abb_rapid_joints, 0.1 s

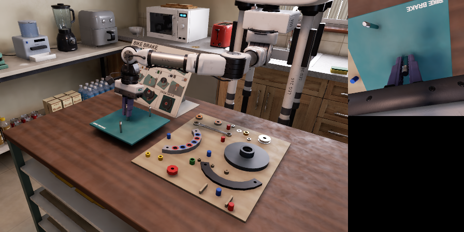R joints -9 94 88 76 97 88 114, 819 -297 79, 19 0 -98, -1 -100 0, 12. Torso joints 657. Base. Camera 1441 361 536, -73 -51 -46, -58 81 2
MoveAbsJ [-8.9,93.6,88.0,75.7,97.4,88.4,113.5], vmax, fine, tool0;
g_MoveTo 11.7;
Set_torso [657.1];
Set_base [0.0,0.0,0.0];

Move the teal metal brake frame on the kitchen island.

MoveAbsJ [-8.9,94.7,87.8,78.7,97.1,90.1,110.5], vmax, fine, tool0;
g_MoveTo 0.0;
Set_torso [658.2];
